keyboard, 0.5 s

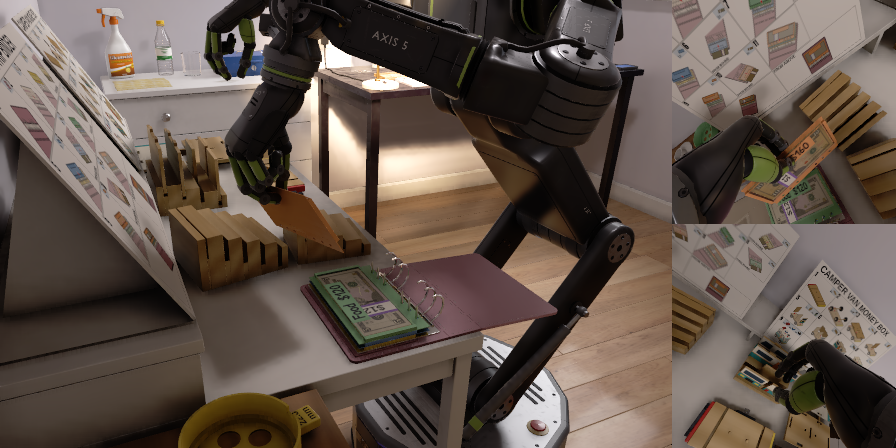R -191 171 1077, 0 100 0, -92 0 -39, 12, tips 15 34 124, 23 60 126, 6 61 125, -10 40 66, -21 39 59. L -75 254 679, 29 94 19, 87 -34 37, 0, tips 18 -42 124, 21 -59 127, 5 -55 125, -10 -40 66, -22 -39 59. Base. Camera 418, 0 41 91, 100 0 0

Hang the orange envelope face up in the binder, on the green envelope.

R> x1 L> d32 f23 s37 i10 e4 l15
